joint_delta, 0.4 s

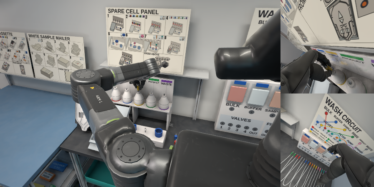R joints 110 44 -58 97 -100 111 -132, 449 -228 1345, 0 0 -100, 100 0 0, 96, tips 15 -12 123, 21 106 124, 4 106 125, -13 107 122, -28 104 102. L joints 98 52 -103 86 46 -80 94, 597 420 1069, 17 12 -98, -59 -78 -20, 8, tips 15 -35 124, 23 -58 125, 6 -58 125, -10 -43 56, -22 -42 51. Torso joints 361. Base. Camera -209 125 1567, 80 28 -53, 32 -95 -2

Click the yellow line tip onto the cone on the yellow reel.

R500500500500500500500500 L489498499496493506505492t500490497i499504499m500505498r500500500l500500500 B500500500
